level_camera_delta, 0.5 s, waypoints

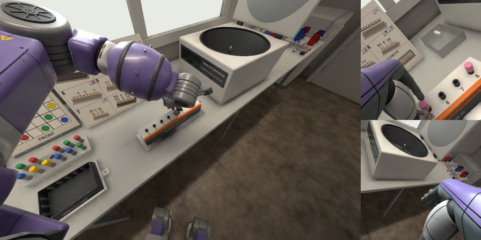R 397 136 106, 0 100 0, 21 0 98, 96, tips 15 -12 123, 21 106 124, 4 106 125, -13 107 122. L -24 400 340, 0 100 2, 48 1 -88, 11, tips 15 -28 125, 15 -65 126, 7 -43 70, -10 -40 63. Base. Head 12 54. Camera 1250, 0 81 58, 100 0 0

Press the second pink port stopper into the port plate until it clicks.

Rt500500500i500500500r500500500 L499487501499500500502t500501500i500498500m500500505r500500503 B500500500 E501500
